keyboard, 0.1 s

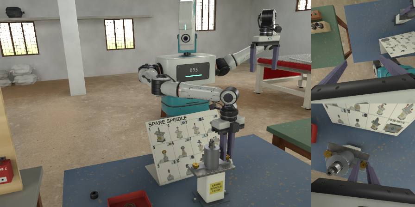R 273 509 903, 0 100 0, 90 0 45, 24. L 550 212 1264, 0 100 0, -94 0 -33, 128. Base. Camera 689, -1 29 96, 100 4 0

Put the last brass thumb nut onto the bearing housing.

R> f3 x24
